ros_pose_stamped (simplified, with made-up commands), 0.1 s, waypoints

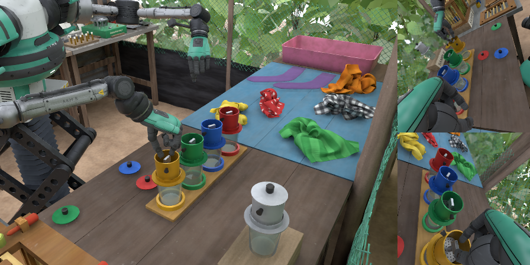R 470 -223 178, -2 -2 -100, 90 43 -2, 4, tips 15 33 124, 15 61 126, 7 44 68, -10 41 60, -22 40 54. L 507 196 220, 0 0 -100, 0 100 0, 5, tips 15 -32 124, 15 -61 125, 6 -44 74, -10 -40 66, -21 -39 60. Base. Camera 610 -924 649, -7 86 -51, 100 7 -1
right_pose: {position: {x: 0.4697, y: -0.2230, z: 0.1784}, orientation: {x: -0.535, y: -0.845, z: 0.012, w: 0.001}}
right_gripper: {position: 0.0041}
right_thumb: {thumb_x: 0.0150, thumb_y: 0.0332, thumb_z: 0.1244}
right_index: {index_x: 0.0153, index_y: 0.0608, index_z: 0.1261}
right_middle: {middle_x: 0.0068, middle_y: 0.0438, middle_z: 0.0677}
right_ring: {ring_x: -0.0101, ring_y: 0.0407, ring_z: 0.0599}
right_little: {little_x: -0.0216, little_y: 0.0397, little_z: 0.0540}
left_pose: {position: {x: 0.5067, y: 0.1960, z: 0.2204}, orientation: {x: 0.000, y: -1.000, z: 0.001, w: 0.000}}
left_gripper: {position: 0.0049}
left_thumb: {thumb_x: 0.0148, thumb_y: -0.0324, thumb_z: 0.1245}
left_index: {index_x: 0.0154, index_y: -0.0612, index_z: 0.1254}
left_middle: {middle_x: 0.0061, middle_y: -0.0435, middle_z: 0.0738}
left_ring: {ring_x: -0.0101, ring_y: -0.0398, ring_z: 0.0661}
left_little: {little_x: -0.0215, little_y: -0.0393, little_z: 0.0596}
base: {forward: 0.0000, left: 0.0000, turn_left: 0.000}

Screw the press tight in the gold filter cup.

right_pose: {position: {x: 0.4711, y: -0.2228, z: 0.1788}, orientation: {x: -0.436, y: -0.900, z: 0.008, w: 0.004}}
right_gripper: {position: 0.0037}
right_thumb: {thumb_x: 0.0143, thumb_y: 0.0326, thumb_z: 0.1244}
right_index: {index_x: 0.0151, index_y: 0.0602, index_z: 0.1260}
right_middle: {middle_x: 0.0067, middle_y: 0.0437, middle_z: 0.0693}
right_ring: {ring_x: -0.0102, ring_y: 0.0406, ring_z: 0.0614}
right_little: {little_x: -0.0210, little_y: 0.0396, little_z: 0.0557}
left_pose: {position: {x: 0.5072, y: 0.1965, z: 0.2206}, orientation: {x: -0.003, y: -1.000, z: 0.000, w: 0.001}}
left_gripper: {position: 0.0051}
left_thumb: {thumb_x: 0.0150, thumb_y: -0.0325, thumb_z: 0.1245}
left_index: {index_x: 0.0151, index_y: -0.0619, index_z: 0.1253}
left_middle: {middle_x: 0.0061, middle_y: -0.0435, middle_z: 0.0740}
left_ring: {ring_x: -0.0101, ring_y: -0.0397, ring_z: 0.0661}
left_little: {little_x: -0.0211, little_y: -0.0391, little_z: 0.0597}
base: {forward: 0.0008, left: 0.0003, turn_left: -0.001}
